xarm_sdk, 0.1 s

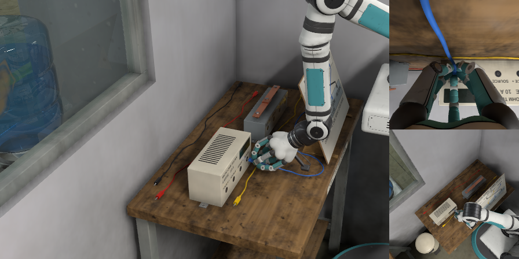R 475 178 43, 74 1 -68, 54 59 59, 14, tips 0 -13 147, 13 -4 148, 7 11 147, -11 14 148, -12 -3 148. Base. Camera -12 1611 1069, 38 -77 -51, -91 -42 -5
arm.set_servo_cartesian([475.2, 178.5, 43.1, 138.7, 25.7, 116.8])
arm.set_gripper_position(73)
arm.move_thumb(0.0, -13.0, 147.0)
arm.move_index(13.5, -3.8, 147.8)
arm.move_middle(7.4, 11.1, 147.4)
arm.move_ring(-11.1, 14.3, 148.2)
arm.move_little(-11.5, -3.4, 148.0)
base.move(0.0, 0.0, 0.0)

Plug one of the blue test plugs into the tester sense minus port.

arm.set_servo_cartesian([476.0, 178.4, 42.1, 139.0, 25.6, 117.0])
arm.set_gripper_position(0)
arm.move_thumb(0.0, -3.0, 143.0)
arm.move_index(2.1, -0.4, 141.2)
arm.move_middle(-0.6, -0.9, 140.4)
arm.move_ring(-1.1, 2.3, 141.2)
arm.move_little(0.5, 0.6, 141.0)
base.move(-0.1, 0.0, 0.0)
